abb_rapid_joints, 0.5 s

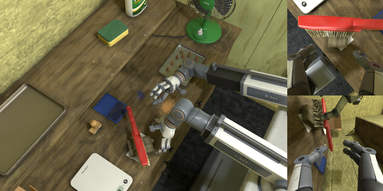R joints -1 72 140 93 -76 -102, 636 82 128, 21 98 -3, 10 1 99, 40, tips 0 -29 145, 12 28 147, -12 28 147. L joints -1 92 4 -16 -78 141, 534 227 94, 24 26 -93, 76 -65 1, 94, tips 0 56 146, 12 -55 147, -12 -55 147. Torso joints 596. Camera 349 617 1171, 28 -43 -86, -83 -55 1
T_ROB_R: MoveAbsJ [-1.5,72.4,140.1,92.5,-76.4,-102.1], vmax, fine, tool0;
T_ROB_R: g_MoveTo 40.4;
T_ROB_R: Set_thumb [0.0,-29.2,145.3];
T_ROB_R: Set_index [11.5,28.2,146.5];
T_ROB_R: Set_middle [-11.5,28.4,146.6];
T_ROB_L: MoveAbsJ [-0.9,92.4,4.3,-15.6,-78.5,141.5], vmax, fine, tool0;
T_ROB_L: g_MoveTo 93.9;
T_ROB_L: Set_thumb [0.0,56.2,145.5];
T_ROB_L: Set_index [11.5,-55.0,146.7];
T_ROB_L: Set_middle [-11.5,-54.7,146.8];
Set_torso [595.9];

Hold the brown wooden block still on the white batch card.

T_ROB_R: MoveAbsJ [-1.4,72.4,140.2,92.5,-76.6,-102.2], vmax, fine, tool0;
T_ROB_R: g_MoveTo 40.6;
T_ROB_R: Set_thumb [0.0,-28.4,145.2];
T_ROB_R: Set_index [11.5,28.2,146.6];
T_ROB_R: Set_middle [-11.5,28.5,146.4];
T_ROB_L: MoveAbsJ [-0.1,94.8,4.5,-14.1,-81.9,139.8], vmax, fine, tool0;
T_ROB_L: g_MoveTo 94.4;
T_ROB_L: Set_thumb [0.0,57.0,145.3];
T_ROB_L: Set_index [11.5,-55.4,146.6];
T_ROB_L: Set_middle [-11.5,-55.6,146.5];
